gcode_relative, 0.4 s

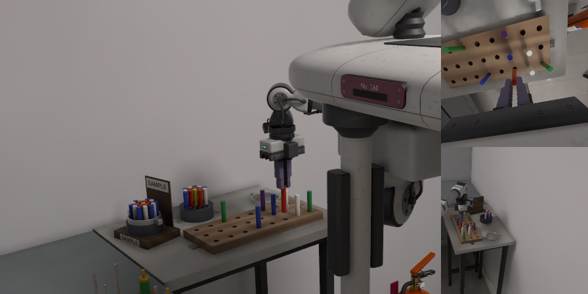R 642 -4 120, 0 1 -100, 19 -98 -1, 10. Camera -630 677 576, 90 -36 -24, -39 -92 -6

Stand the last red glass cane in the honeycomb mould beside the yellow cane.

G91 G1 X55.7 Y54.2 Z35.2 A0.0 B0.0 C0.0 S0.2
